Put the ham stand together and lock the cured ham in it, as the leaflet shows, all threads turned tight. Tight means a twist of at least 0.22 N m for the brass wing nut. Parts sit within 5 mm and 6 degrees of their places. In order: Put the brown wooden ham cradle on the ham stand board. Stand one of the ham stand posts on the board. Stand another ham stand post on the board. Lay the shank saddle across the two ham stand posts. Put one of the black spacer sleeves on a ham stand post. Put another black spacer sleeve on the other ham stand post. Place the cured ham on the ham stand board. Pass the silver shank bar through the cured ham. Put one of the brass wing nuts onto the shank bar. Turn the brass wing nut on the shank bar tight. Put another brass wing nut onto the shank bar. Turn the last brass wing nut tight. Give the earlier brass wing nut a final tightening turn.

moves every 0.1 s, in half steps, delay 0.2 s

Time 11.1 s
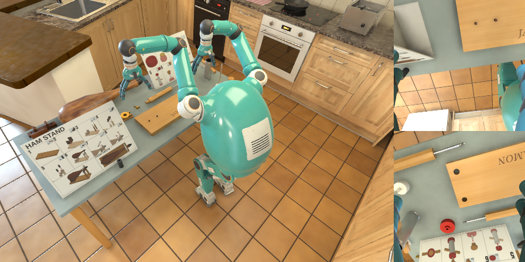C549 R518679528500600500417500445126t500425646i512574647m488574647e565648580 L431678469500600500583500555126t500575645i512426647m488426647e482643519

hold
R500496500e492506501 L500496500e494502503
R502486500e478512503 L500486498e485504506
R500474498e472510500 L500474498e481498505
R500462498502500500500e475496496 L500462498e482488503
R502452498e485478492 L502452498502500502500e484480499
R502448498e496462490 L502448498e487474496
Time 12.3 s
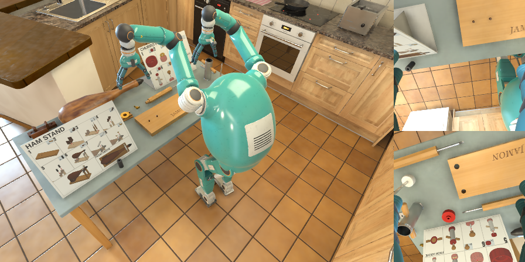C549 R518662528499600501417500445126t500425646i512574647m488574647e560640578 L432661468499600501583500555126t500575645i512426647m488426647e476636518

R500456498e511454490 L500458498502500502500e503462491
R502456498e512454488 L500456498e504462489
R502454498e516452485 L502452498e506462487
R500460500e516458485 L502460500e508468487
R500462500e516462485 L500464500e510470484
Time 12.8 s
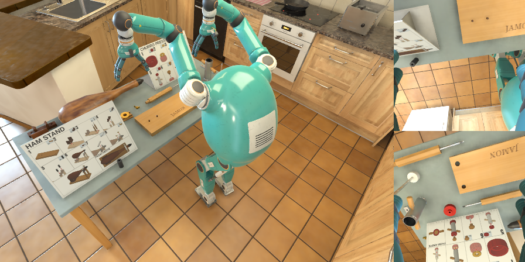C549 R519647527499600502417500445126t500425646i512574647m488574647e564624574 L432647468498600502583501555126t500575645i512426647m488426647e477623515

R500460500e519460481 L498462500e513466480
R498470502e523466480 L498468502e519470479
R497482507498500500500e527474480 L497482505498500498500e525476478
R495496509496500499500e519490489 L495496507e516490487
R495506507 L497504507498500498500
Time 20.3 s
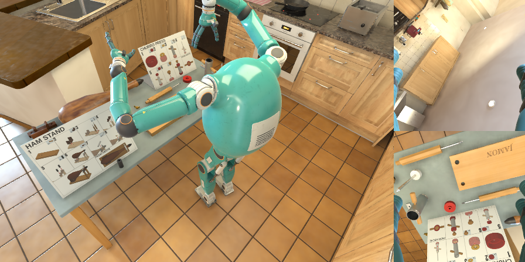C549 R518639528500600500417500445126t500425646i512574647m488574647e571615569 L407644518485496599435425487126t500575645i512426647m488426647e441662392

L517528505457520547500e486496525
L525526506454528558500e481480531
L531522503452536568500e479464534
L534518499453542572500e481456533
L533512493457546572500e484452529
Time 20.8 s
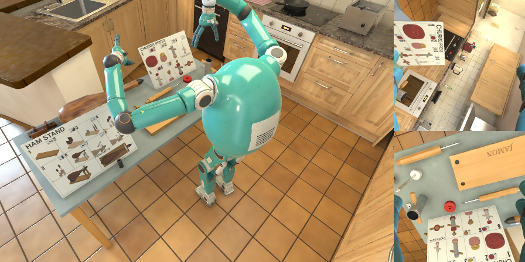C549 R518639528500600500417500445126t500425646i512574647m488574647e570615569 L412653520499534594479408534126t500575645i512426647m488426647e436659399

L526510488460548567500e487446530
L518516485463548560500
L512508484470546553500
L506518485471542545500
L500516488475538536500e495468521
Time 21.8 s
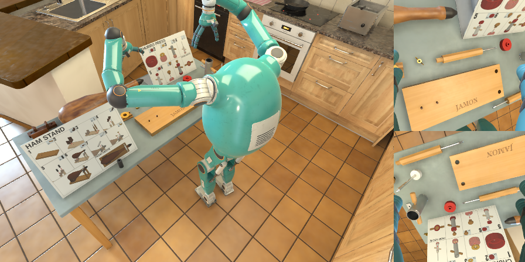C549 R518639528500600500417500445126t500425646i512574647m488574647e571615569 L418661513504583555583466545126t500575645i512426647m488426647e432639412

L489510483483528519500e501478508
L487504480482526517500e503476506
L486502476484524515500e503478506
L486500476484524515500e503480506
L486504474484524513500e503484504
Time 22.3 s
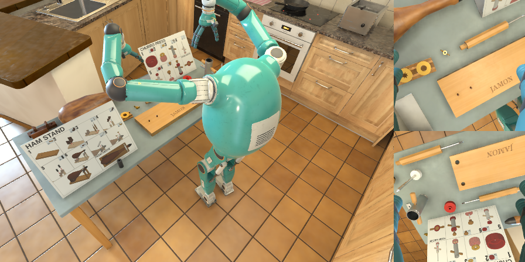C549 R518639528500600500417500445126t500425646i512574647m488574647e570615569 L415663508501591541595487527126t500575645i512426647m488426647e432634414

L486500474485524510500e504480501
L486500474485522508500e504482499
L487498472487520508500e502484500
L487500472487520508500e502486498
L487496472487520508500e504486497
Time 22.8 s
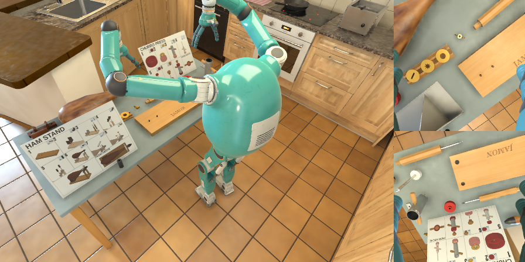C549 R518639528500600500417500445126t500425646i512574647m488574647e571615569 L411663501498596528600500506126t500575645i512426647m488426647e433628415

L489496471487518506500e504486497
Re502500500 L490498473488516504500e504488497
Re500500502 L490498473490516502500e504490497
L492498473490516502500e506492497
L492496473490516502500e506490497
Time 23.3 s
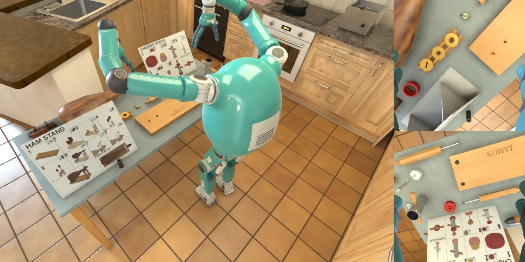C549 R518639528500600500417500445126t500425646i512574647m488574647e571614569 L408663493497599517599505488126t500575645i512426647m488426647e434625414

L492496477492514501500e504492497
L494494477492512501500e503496495
L494498477492512501500e504494497
L495500479492512499500e503496495
L495496481494510499500e504494497
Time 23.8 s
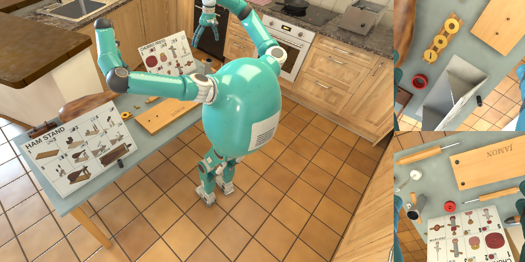C549 R518639528500600500417500445126t500425646i512574647m488574647e571615569 L406662485498600508596504473126t500575645i512426647m488426647e436622413

L495498483494508499500e504494497
L498498484496508499500
L498498486496508499500
L498500486496508499500
L498500488496506501500
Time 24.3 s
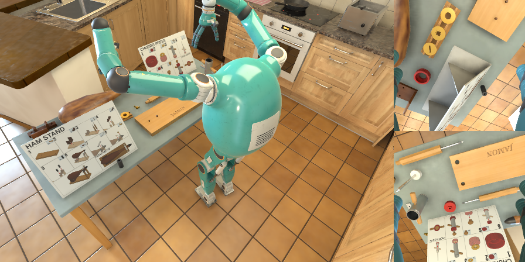C549 R518639528500600500417500445126t500425646i512574647m488574647e571615569 L405661480499600503594502465126t500575645i512426647m488426647e436621412

L498500488498506500500
L498500490498504498500
L499500494498502498500
L499500496498502500500
L499500496498502500500
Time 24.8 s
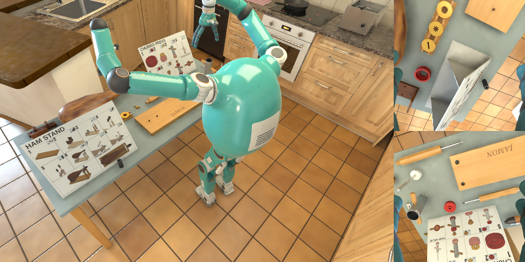C549 R518639528500600500417500445126t500425646i512574647m488574647e571615569 L405661477500600501592500461126t500575645i512426647m488426647e437621411

hold
hold
R523486519504508499500t500501500i500499500m500499500e535474505
R549472539508516501500t500510500i500490500m500490500e576448506
R570462556513522504500t500512500i500488500m500488500e604440504
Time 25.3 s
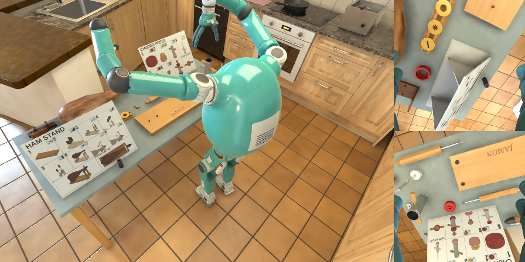C549 R518639529500600501416500445126t500425646i512574647m488574647e571615569 L405661476500600500592500460126t500575645i512426647m488426647e437621411

R584458568515528504500t500511500i500489500m500489500e618446502
R591468575517530503500t500508499i500490499m500490499e614470504
R593480578517532503500t500506500i500489500m500489500e614486502
R593490578517532503500t500506500i500489500m500489500e616490494
R596498580517532503500t500506500i500488500m500488500e610504493
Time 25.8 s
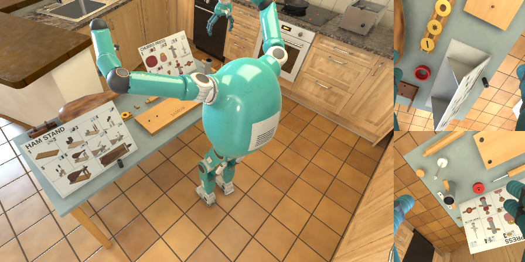C549 R541629549498599516405503470098t500441646i512556647m488556647e604602571 L405661477500600500592500460126t500575645i512426647m488426647e437621411

R596502580518532501500t500507500i500489500m500489500e604516492
R593508576518532501500t500508500i500489500m500489500e599518484
R586532573516530501500t500508500i500488500m500488500e596524481
R580558568514528502500t500509500i500495500m500495500
R572574562514526502500t500509500i500495500m500495500
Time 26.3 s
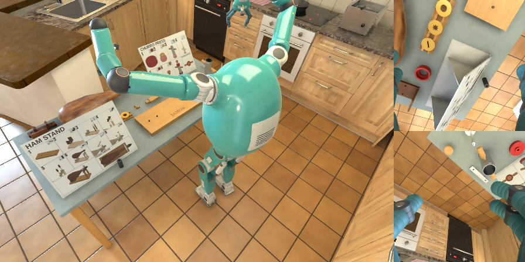C549 R564631570501595530400502498074t500450646i512541647m488541647e628604569 L405661476500600500592500460126t500575645i512426647m488426647e437621411

R565580555514522502500t500509500
R552574545510518502500t500505500i500499500m500499500
R539556532508514501500t500505499i500494499m500494499
R521532519504508501500t500503500i500499500m500499500
Rt500506499i500495499m500495499
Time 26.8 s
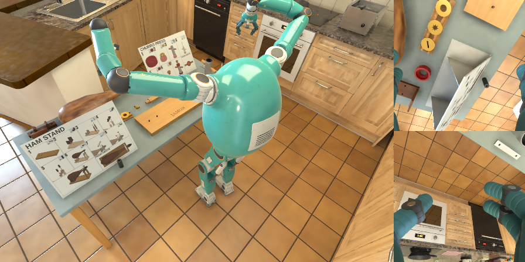C549 R582650585506591540402499519057t500461646i512535647m488535647e650615564 L405661477500600500592500460126t500575645i512426647m488426647e437621411

R500500500t500502500i500501500m500501500
hold
hold
B499502499
Ri500501500m500501500 B498505498
B496508497
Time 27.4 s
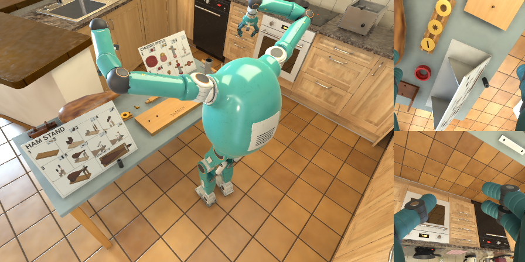C549 R584653587507591541402498521051t500465645i512533646m488533646e653617562 L405661477500600500592500460126t500575645i512426647m488426647e437621411

B494511495
B493515494
B492518492
B490521491
B488524490
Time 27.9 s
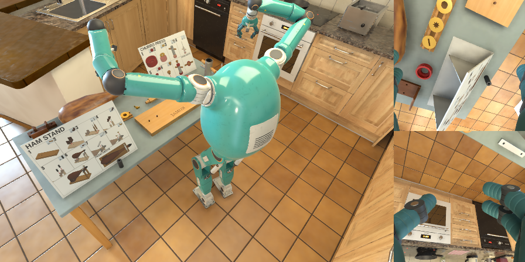C549 R582653581507591541403498522052t500465645i512534646m488534646e651617554 L402661474500600500591500458126t500575645i512426647m488426647e431621407

B487527489
B487529488
B486531487
B484533486
B484534486
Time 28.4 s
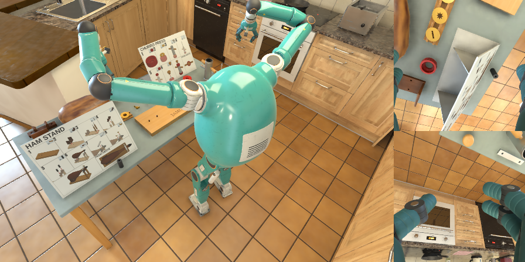C549 R579653566509591540404498527052t500465645i512534646m488534646e646617536 L394661467500600500589500454126t500575645i512426647m488426647e420621398

B483536485
B483537485
B482538484
B482539484
B482539484
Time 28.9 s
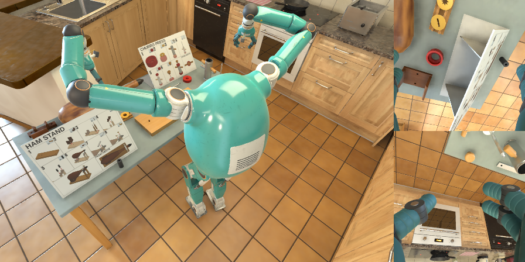C549 R573653547511591540405498532052t500465645i512534646m488534646e638617512 L382661458500600500586500450126t500575645i512426647m488426647e405621388

B482539484
B482538484
B482538484
B483537484
B484535485
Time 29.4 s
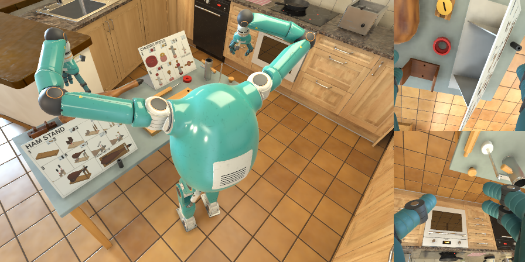C549 R566653528514591539407498537052t500465645i512534646m488534646e630617493 L370661450500600500583500445126t500575645i512426647m488426647e391621380

B484533486
B485532487
B486530487
B487528488
B488525490
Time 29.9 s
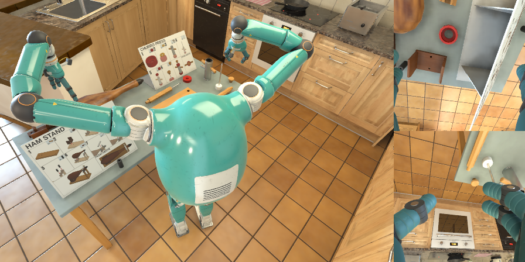C549 R558653510516591538409498542052t500465645i512534646m488534646e620617471 L359661443500600500580500440126t500575645i512426647m488426647e375621372

B489522491
B490520492
B492517493
B494513494
B495510495
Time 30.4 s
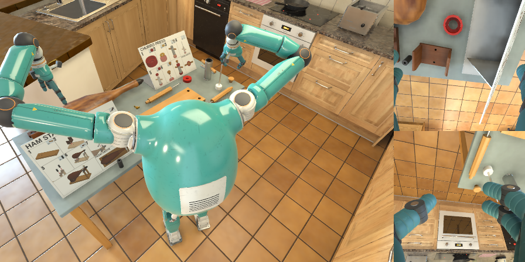C549 R552653497517591538411498546052t500465645i512534646m488534646e612617456 L350661438500600500578500437126t500575645i512426647m488426647e364621366

B497507497
hold
hold
hold
hold
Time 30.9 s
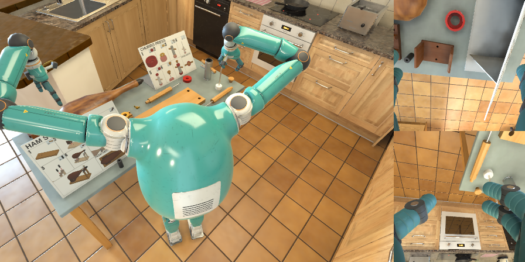C549 R549653492518591537412498547052t500465645i512534646m488534646e609617450 L347661437500600500577500436126t500575645i512426647m488426647e359621365

hold
L496504499500498500500t500499500i500501500m500501500
L485522496500484500500t500491500i500509500m500509500
L472544490500468500500t500492502i500502501m500502501
L459564486500454500500t500490503i500508502m500508502
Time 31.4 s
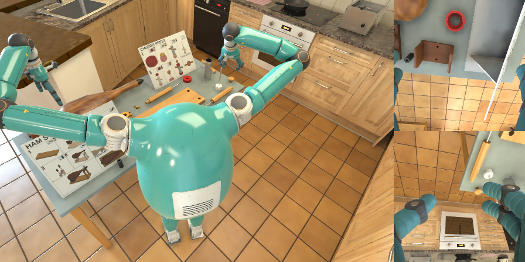C549 R549653493518591537412498547052t500465645i512534646m488534646e609617451 L347662437500600500577500436126t500575646i512426647m488426647e359621365

L451578483500444502500t500498499i500504499m500504499
L446584480500440502500i500503499m500503499
L446582480500440502500i500501499m500501499
L447582482500440502500t500499499i500502499m500502499
L447582484500438502500t500498500i500502500m500502500
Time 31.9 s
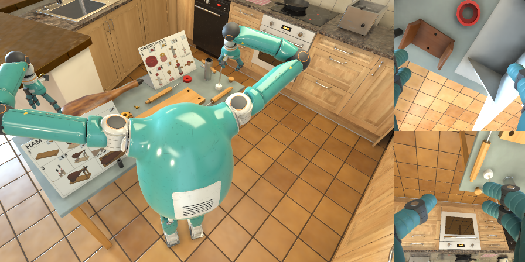C549 R549653493518591537412498547052t500465645i512534646m488534646e609617450 L334682432500600500598500481113t500566646i512435647m488435647e359625361

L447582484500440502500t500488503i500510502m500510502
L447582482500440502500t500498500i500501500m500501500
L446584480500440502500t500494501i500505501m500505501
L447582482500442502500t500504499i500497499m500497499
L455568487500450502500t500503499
